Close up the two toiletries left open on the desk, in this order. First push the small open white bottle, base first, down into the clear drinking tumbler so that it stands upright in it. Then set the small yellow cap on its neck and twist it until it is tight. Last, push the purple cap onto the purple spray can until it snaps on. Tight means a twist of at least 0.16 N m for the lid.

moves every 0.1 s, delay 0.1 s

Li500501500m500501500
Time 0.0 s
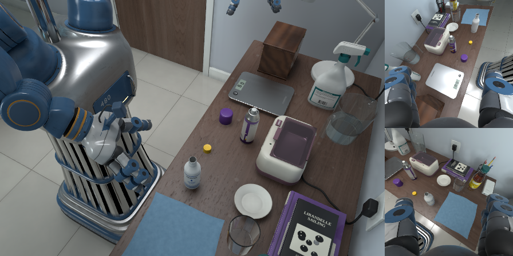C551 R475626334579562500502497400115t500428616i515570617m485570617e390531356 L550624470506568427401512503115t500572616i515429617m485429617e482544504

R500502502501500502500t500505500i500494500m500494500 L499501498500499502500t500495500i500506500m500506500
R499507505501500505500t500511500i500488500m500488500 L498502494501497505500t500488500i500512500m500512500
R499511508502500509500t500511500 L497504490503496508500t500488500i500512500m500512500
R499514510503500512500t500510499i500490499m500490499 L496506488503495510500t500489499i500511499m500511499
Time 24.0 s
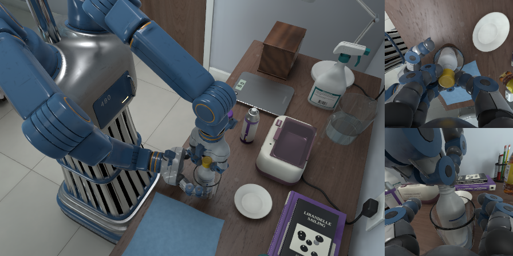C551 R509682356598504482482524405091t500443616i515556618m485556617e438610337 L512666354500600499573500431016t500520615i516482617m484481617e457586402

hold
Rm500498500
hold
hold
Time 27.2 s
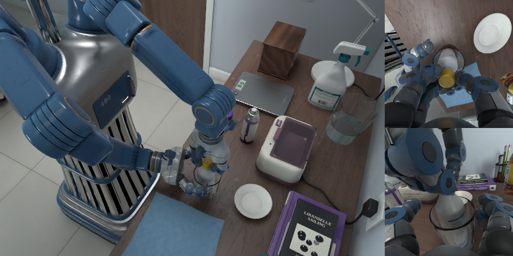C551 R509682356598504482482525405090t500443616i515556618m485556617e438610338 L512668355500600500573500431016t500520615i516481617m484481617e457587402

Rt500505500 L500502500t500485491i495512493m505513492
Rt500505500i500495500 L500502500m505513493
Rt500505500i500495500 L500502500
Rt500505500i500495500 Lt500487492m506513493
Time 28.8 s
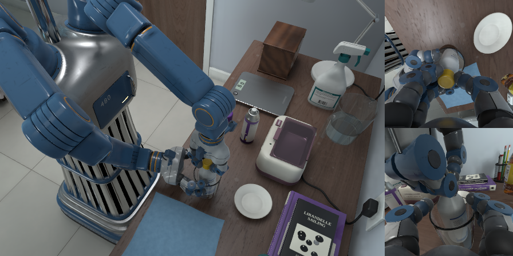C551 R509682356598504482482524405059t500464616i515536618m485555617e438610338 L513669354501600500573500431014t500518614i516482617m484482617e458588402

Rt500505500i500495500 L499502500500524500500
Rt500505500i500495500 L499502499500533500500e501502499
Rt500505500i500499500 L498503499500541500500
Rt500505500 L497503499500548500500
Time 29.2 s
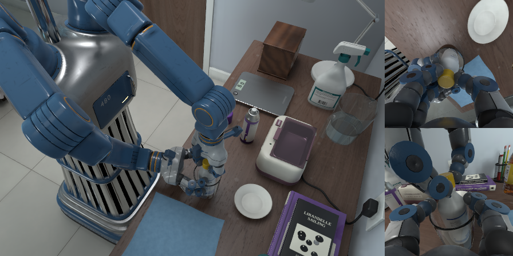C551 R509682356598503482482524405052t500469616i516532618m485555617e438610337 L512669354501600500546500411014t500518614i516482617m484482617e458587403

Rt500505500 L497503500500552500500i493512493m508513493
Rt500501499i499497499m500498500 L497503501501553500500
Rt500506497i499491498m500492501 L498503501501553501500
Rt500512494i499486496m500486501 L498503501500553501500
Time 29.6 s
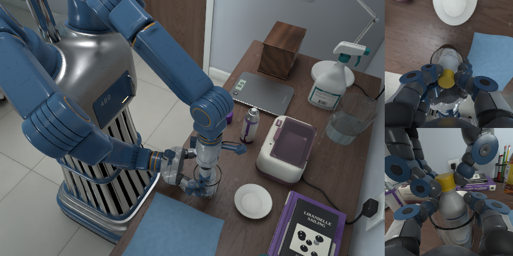C551 R509682356598503482482524405048t500473616i516532618m485555617e438610337 L512669354501600500473500404014t500518614i516483617m484482617e460585404

Rt500515492i499484494m500483500 L497502502500553501500
L497503502500553500500
R500501501t500515493i498485494 L498503503500553500500
L498503503501553501500
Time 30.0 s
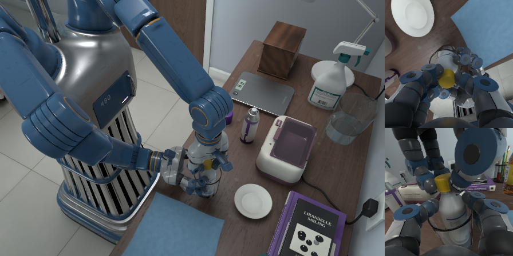C551 R509681356598503482481524405043t500475615i517529617m485550618e438610337 L511669354501600500413501451014t500519615i516483616m484483617e463582406

L499504503501553501500i492511494m509512493
L499504503501552501500e507499504
L499503504501552501500e507498504
Ri496486495 L499503504501553501500e510498506
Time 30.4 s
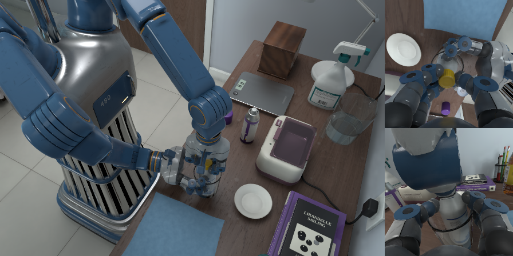C551 R509681356598503482481524405042t500475615i518529617m485549618e438610338 L511669355502600500404502528014t500519615i516483616m484483617e466580408

L500504504501553502500e511500508
L500504503501553502500e509502506
L500503503501553501500e510501506
L500503503501553501500
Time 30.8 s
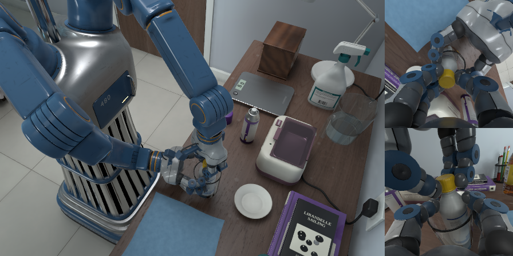C551 R509681356598503482481524405042t500475615i518529617m485549618e438610338 L512669355501600499452501588014t500519615i516483617m484483617e469579410

Ri495486494m500488499 L501503503502553501500
L501504503502553500500
L500503502501550500500
L500503502501546501500i492511493m511512493
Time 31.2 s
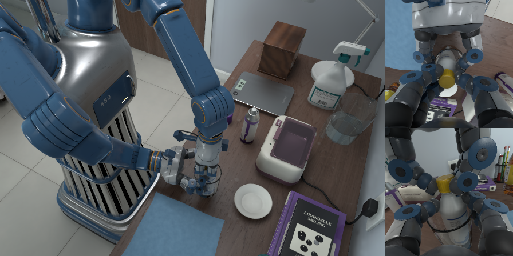C551 R509681356598503482482524405041t500475615i517529617m485549618e438610338 L512670355501600499529500596014t500519615i515483617m484483616e474580413

L500503502501543501500
L501503501502542500500
L500503501502539500500
Ri494486495m502490499 L500503501501536500500
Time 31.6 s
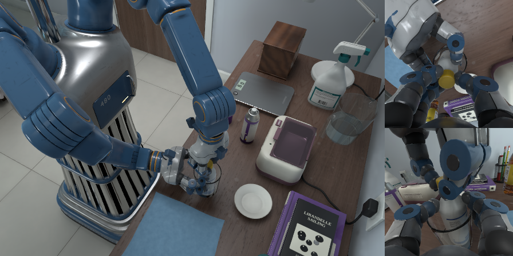C551 R509681356598503482482524405041t500475615i517529617m485549617e438610338 L513670355500600499577500564014t500519615i514482617m483483616e477581415

L500502501501534500500m514510493
L500502501501533500500i497514492m516510493
L500502500500531500500
L499502499500528500500
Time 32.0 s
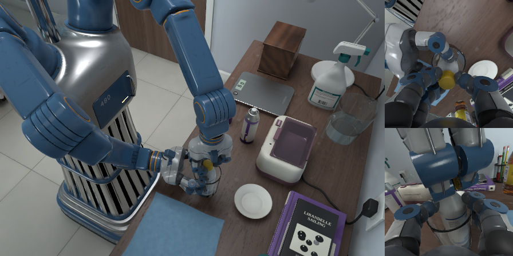C551 R509682356598503481481525405041t500475615i517529617m484548617e438610338 L513670355500600500599500512014t500519615i510481617m480485616e479583417

L499502500500525500500t499486492i500516492m518508495
L499502500500522500500
L499502500501515500500t499486492i500517491m518504496
L499502501501508500500t499487492m519504496
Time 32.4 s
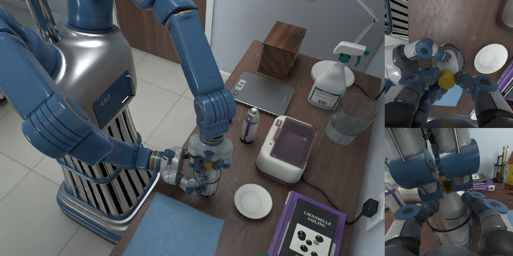C551 R509681356598503481481524405041t500475615i517529617m484548617e438610338 L513670355500600500597500476013t500519615i511479618m480488615e481584418

Lt499487492i500518490
Lt499486492m519503496
Rt500514493i496487496 Lt499487493i500517491m518503497
Rt500507497i498494498m501496500 L499502501500500500500t499494497i500509496m507501499
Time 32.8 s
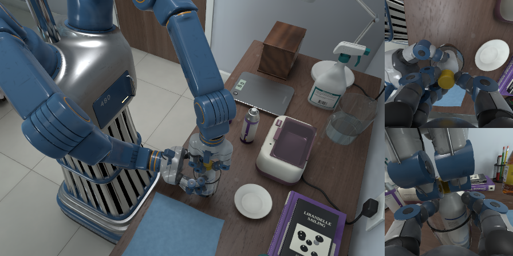C551 R509681356598503481481524405041t500474615i517528617m485548617e438610338 L513670355500600500596500471013t500519615i511479618m480488614e481584417

Rt500499500i500499500m499500500 L499502501500498500500t500501500i499500500m499500500
Ri500501500m500501500 L499501501500497500500i499499500m500499500
Rt500499500i499502500m500501500 L498500500500498500500t500502500i499498500m501498500
Rt500498500i499502500m500501500 L498499500500498500500t500502500i500498500m502497501
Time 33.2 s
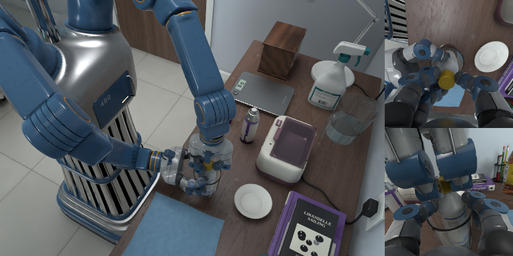C551 R509682356598503481481524405044t500473616i518529617m484550617e438610338 L513670355500600500597500475015t500520615i511478618m478488614e481584417

Rt500497500i499503500m500503500 L499497500500498500500t500503500i500496500m502495501
Rt500484499i498513500m500509500 L500491500t500510500i502490499m504487501
Rt500477500i497521500m500513500 L500483500500499500500t500517500i503487499m506477502
Rt500476500i497526499m500518500 L500475501500497500500t500520500i503484499m505477502
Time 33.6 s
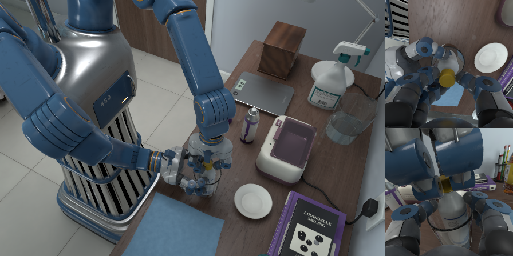C551 R509682356598504482481524405052t500469616i517533617m485553617e438610338 L513669355500600500597500477022t500524615i511475618m479483615e480583418

Rt500478500i499522500 L500469503500493500500t500518500i502484500m503481502
Rt500485500i500514500m500508500 L503470512500488500500t500511500i502488500m501485501
L508475524500484500500e501469516
Ri500502500 L513484536500482500500m501494500
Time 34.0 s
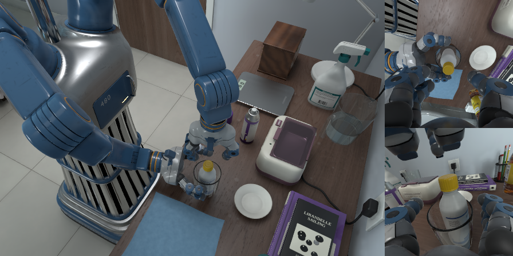C551 R509682356598504482482525405098t500444616i515557617m485570617e438610338 L513657357501600500599499488061t500543616i514459617m484462617e480573421

Rm500499500 L516492545500481500500
Rm500498500 L518497549500481500500
Rm500496500 L518497550500481500500
R500500500499500501500m500496500 L517497550500481501500
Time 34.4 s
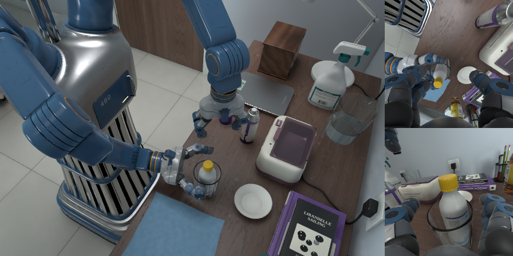C551 R509682356598504482482525405102t500439616i515559618m485569618e438610338 L520652375501600500599499516067t500545616i515456617m485456617e483561432

R500501500499499503500m500496500 L517497550500481501500
R500503501498498506500m500496500 L516498547500481500500
R500505501497498508500m500496500 L514498542501481500500
R500506500496498510500m500495500 L512498534501481500500
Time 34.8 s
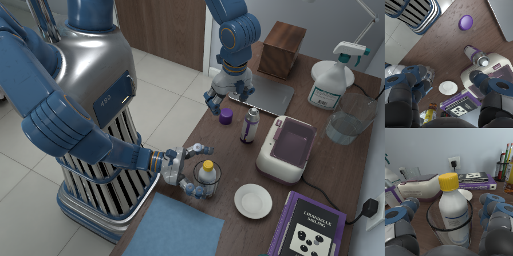C551 R509683356598508483482522404100t500439616i515559617m485564618e439608338 L528651396500600500590500544067t500545616i515456617m485456617e486553445

R500507500494497513500 L509498527500481500500
R501508501494497514500 L506499517500487500500
R501507501494497514500 L502499507500494500500
R501507500495497513500
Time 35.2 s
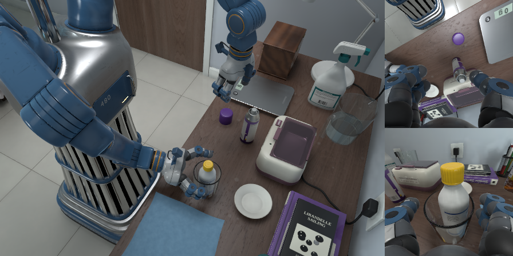C551 R510686356596524486483511402098t500439616i515559617m485560618e441601339 L533651408500600500576500565067t500546616i515456617m485456617e486550450

R501506500496497512500
R500505500496498509500 L500500500
R500503501497499506500
R500502500498499504500
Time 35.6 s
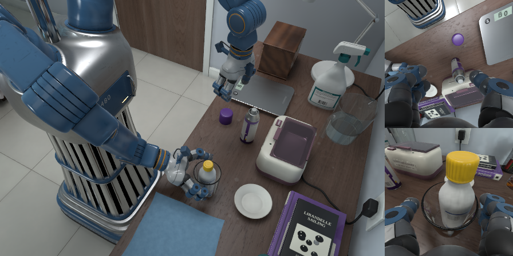C551 R510689356591539488486502401098t500439616i515559617m485559618e443595342 L533650408500600500575500566067t500546616i515456617m485456617e486550450

R500500500
hold
hold
Rm500501500 L499500500500499500500
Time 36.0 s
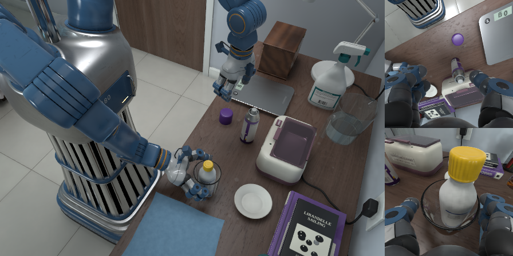C551 R510689356590542488487500401098t500439616i515559617m485559618e444594343 L533651408500600500575500566067t500546616i515456617m485456617e486550450

Rt500505500i500494500m500495500 L499500500500490500500e496499494
Rt500511500i500489500m500489500 L499500500500478500500
Ri500488500 L499499500500464500500
Rt500510500i500488500m500489500 L500499501500454500500
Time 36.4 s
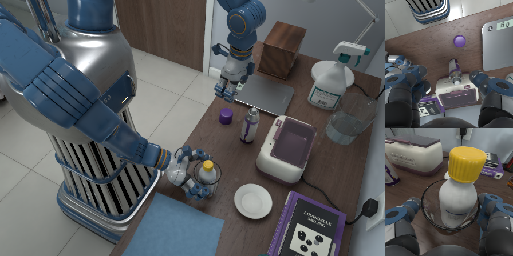C551 R510689357590542488487500401091t500443616i515555618m485556618e444594343 L533651408500600500563500578067t500546616i515456617m485456617e485550448

Rt500510500i500488500m500489500 L500500501500450500500
Rt500511500i500501500m500489500 L500500500500449500500
Rt500502500i500498500m500499500 L499499500500448499500
Rt500508499i500492499m500495499 L500499500500449499500e489500483
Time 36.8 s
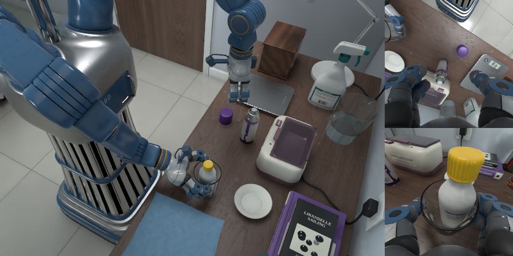C551 R510689356590542488487500401072t500452617i515548618m485546618e444594343 L533651409500600500485500599067t500546616i515455617m485456617e482549443

Rt500515497i500484498m500489498 L500500500500449500500
Rt500517497i500483498m500486498 L499500500500449500500
Rt500519495i500481497m500484497 L499499500500449500500
R499498500t500519496 L499499500500449500500
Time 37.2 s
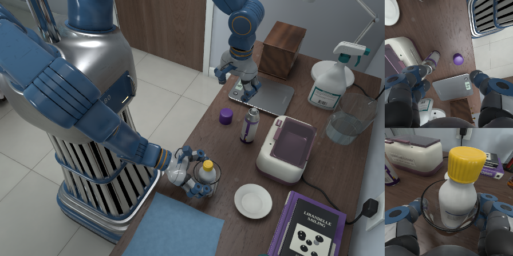C551 R510689357590542488487500401070t500454616i515547617m484546617e444594343 L533651408500600500419500559067t500546616i515455617m485456617e477550436

R499494500 L500499500500449500500
R500488500 L500500500500449499500e489506483
R501482499500501500500 L499500501500449499500
R502478495500502500500 L499500501500449500500
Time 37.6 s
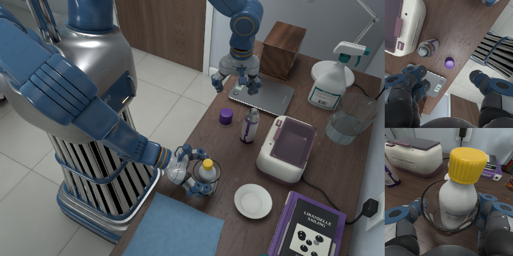C551 R510686356590543488486500401070t500454616i515547617m484546617e444591342 L533651408500600501401500485067t500546616i515455617m485456617e473552430

R507478486500504500500 L499499500499449500500
R512480477500506500500 L499499500500451500500
R516481470500508499500 L499500500500460500500e491508486
R517483468500509499500 L500500500500471499500
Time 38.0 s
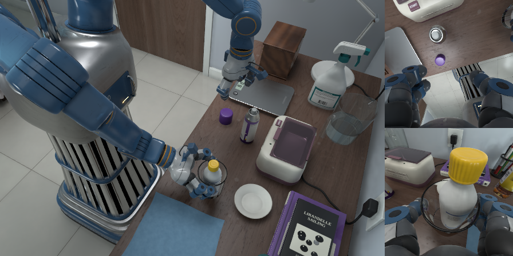C551 R514678349588543481479500402070t500454616i515547617m484546617e442584342 L533651408500600500437500422067t500546616i515455617m485456617e469554424

R518487467500510500500e502493504 L500499501500485499500
R518493467500510500500e505499505 L500499501500495500500
R518500467500510500500m502484497
R517508466500510500500 L499500500
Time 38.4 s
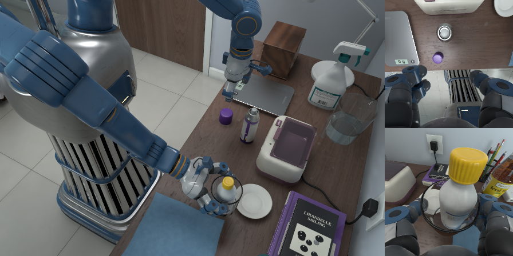C551 R521674336586542470467500406070t500454616i515547617m484546617e442581343 L533650408500600500454500411067t500546616i515455617m485456617e467556421

R517513466499509500500
R516516468499509500500
R512518475500508500500
R507519483500505500500
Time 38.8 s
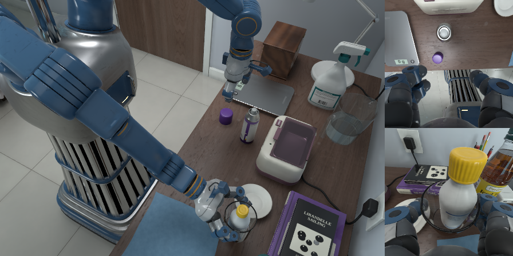C551 R530680320580542457453500412070t500454616i515547617m484546617e445590344 L533651408500600500454500411067t500546616i515455617m485456617e467556421

R503519491500503500500
R500517497
R499512501
R499506501
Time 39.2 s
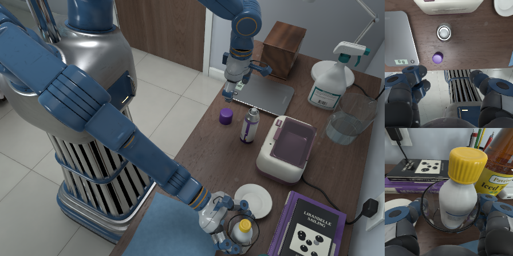C551 R532689316578543454449500414070t500454616i515547617m484546617e447600345 L533651408500600500454500411067t500546616i515455617m485456617e467556421

R499502501
hold
hold
Rt500510499i500491499m500492499 L501507507501499497500
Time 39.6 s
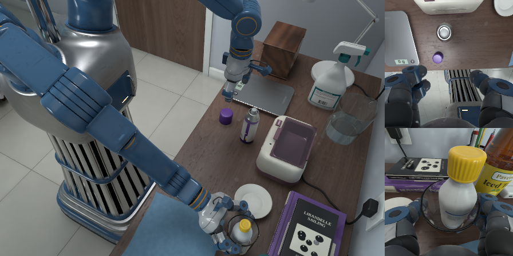C551 R532689316578542454449500414070t500454616i516547617m485546617e447601346 L533651408500600500454500411067t500546616i515455617m485456617e467556421

Rt500500501i500499500m500499500 L502515514502498494500
Rt500499500i500501500m500501500 L502521519503497492500
R499500500t500499500i500502500m500502500 L502526521503497490500
Rt500499500i499502500m500502500 L500531524501499487500
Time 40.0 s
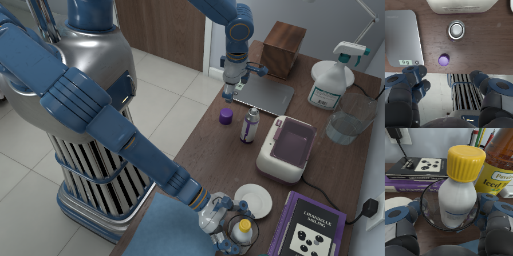C551 R532690316578543454449500414073t500452616i516548617m485547617e447601345 L534658415510599503458507410067t500546616i515455617m485456617e467557420

Rt500498500i499503500m500503500 L498533525500500484500
R496497502t500491500i499508500m500508500 L495530522497501483500
R492493504500500501500t500484499i499512500m499512500 L492526518495503485500
R487489507t500488499i500510500 L491518514494504486500
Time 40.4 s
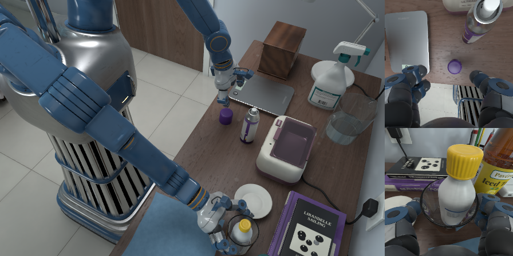C551 R531689316578543454449500414078t500449616i516551617m485550617e447601345 L533671423529596502460514410067t500546616i515455617m485456617e471556424

R483486511501501502500t500493500i500506500 L492511508492504486500
R477482513501501503500m500504500 L494505502490504487500
R472477514501501503500e492463499 L494503498488504487500
R466473511503501503500e487458498 L492502497486504488500
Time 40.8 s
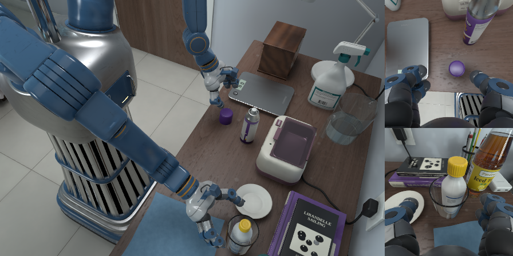C551 R522682322576546454449499414100t500438616i515560618m485560617e445591344 L529677427549586487457512411067t500546616i515455617m485456617e491555452

R462469507503501504500 L492501498486503490500
R460466502503502506500 L494505498488502492500
R459465498504502506500 L495511498492502494500
R459465496504502506500 L497516499496501497500
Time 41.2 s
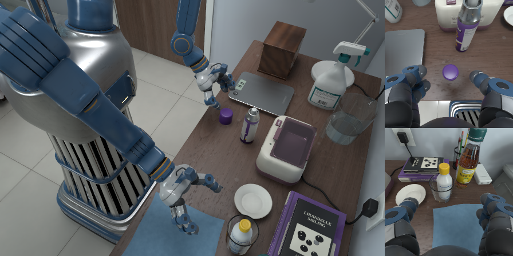C551 R505668324571553455446500416100t500438616i515560618m485561618e437571343 L526679426559575470454501411067t500546616i515455617m485456617e499563465

R459466497503502506500 L499518500
R463469498503502506500 L499513501
R468474498503501505500
R475479498502501504500
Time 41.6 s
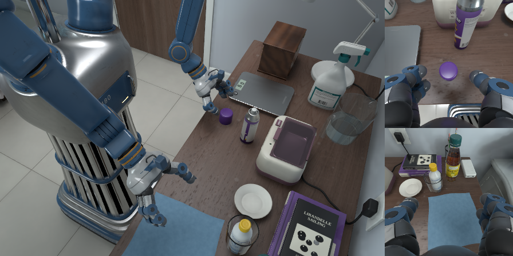C551 R488654324565561456444500417100t500438616i515560618m485561618e423552345 L526685426561573469454500411067t500546616i515455617m485456617e503571465

R481484498502501503500
R490491499
hold
hold
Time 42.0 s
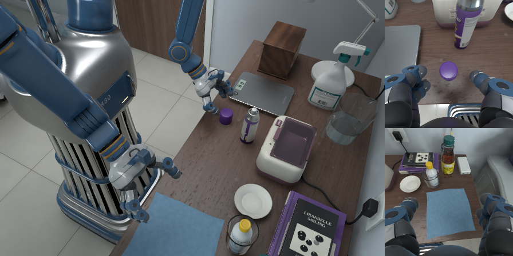C551 R482649323563564457444500417100t500438616i515560618m485561618e414544347 L526685426561573469454500411067t500546616i515455617m485456617e503572465

R500499500 L503507498
L506514497499500500500
L507520496
L508522495
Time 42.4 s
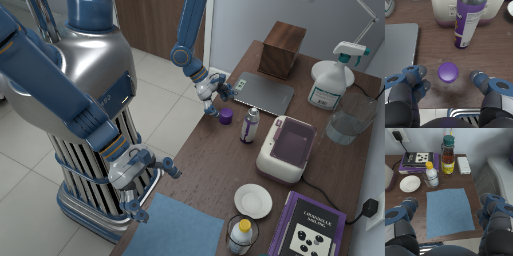C551 R482649323563564457444500417100t500438616i515560618m485561618e414544347 L527689425560573468454500411067t500546616i515455617m485456617e504575465

R500500500 L508520496
L506516497
L504511498
L502507499
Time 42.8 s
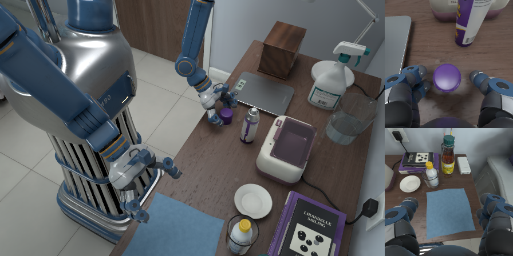C551 R482649323563564457444500417100t500438616i515560618m485561618e414544347 L530697423560573468454500411067t500546616i515455617m485456617e506583463

L501503500
Le499500495
hold
hold
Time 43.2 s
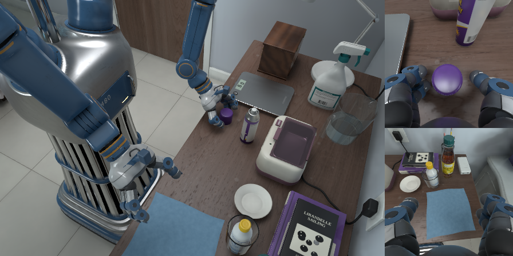C551 R482649323563564457444500417100t500438616i515560618m485561618e414544347 L531699423560573468454500411067t500546616i515455617m485456617e506585462

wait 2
Lt500495500i500505500m500505500
hold
Lt500495500m500505500
Lt500495500i500505500m500505500
Lt500495500i500505500m500505500
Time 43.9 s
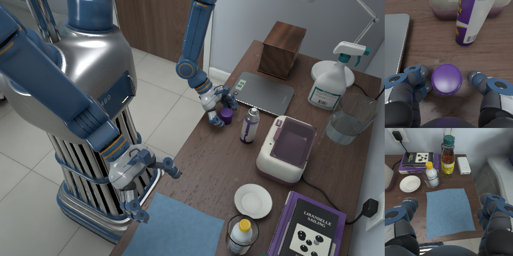C551 R482649323563564457444500417100t500438616i515560618m485561618e414544347 L531699423560573468454500411060t500542616i515459617m485459617e506585462

Lt500495500i500505500m500505500
Lt500495500i500505500m500505500
Lt500495500i500505500m500505500
Lt500495500i500505500m500505500
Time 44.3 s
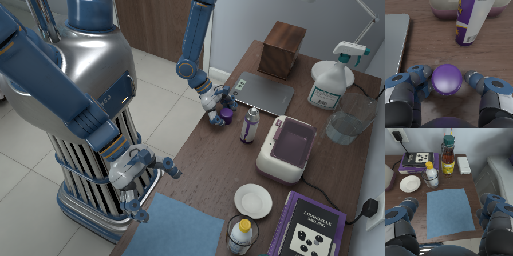C551 R482649323563564457444500417100t500438616i515560618m485561618e414544347 L531699423560573468454500411050t500537616i515464617m485464617e506585462

Lt500496500i500505500m500505500
Lt500499500i500505500m500501500
Lt500501500i500502500
Lt500494498i500504499m500505498
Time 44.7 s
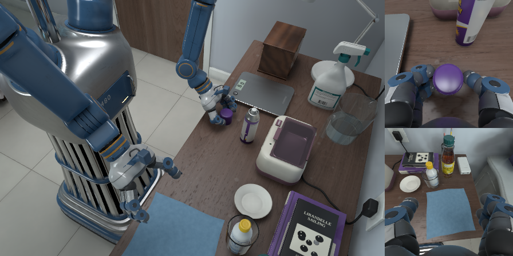C551 R482649323563564457444500417100t500438616i515560618m485561618e414544347 L531699423560573468454500411043t500534616i515468617m485467618e506585462

Lt500486495i500509497m500511497
Lt500481492i500513495m500515495
Lt500483493
L500497500i500513495m500515494
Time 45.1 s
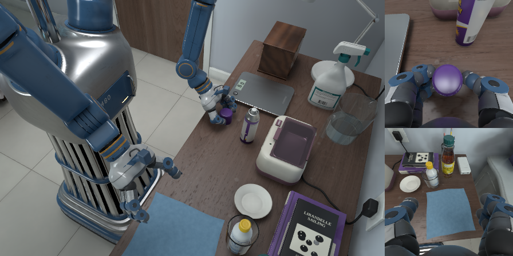C551 R482649323563564457444500417100t500438616i515560618m485561618e414544347 L531699423560573468454500411039t500530615i516470617m485468617e506585462

L500492500
L499485500
L499478499m501515495
L501472496500501500500
